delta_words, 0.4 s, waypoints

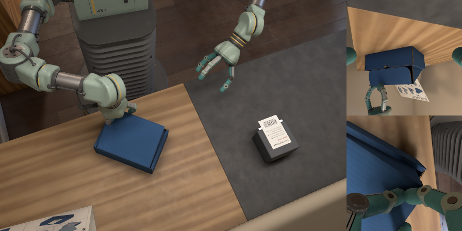R -130 1048 450, -3 99 14, 34 -12 93, 28, tips 0 -7 143, 7 4 142, -44 27 146. L 194 1057 603, -56 58 -59, 83 37 -43, 124, tips 0 70 146, 60 -35 147, -61 -35 147. Base. Camera 2024, 6 92 39, 100 -6 0

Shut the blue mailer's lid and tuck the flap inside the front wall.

R down 1 tipaway 0 close 5t500501499i499500500m503493501 L left 90 down 10 away 40 tipaway 18 ccw 1 tipleft 32 open 1t500500500i501500500m500500500 B500500500
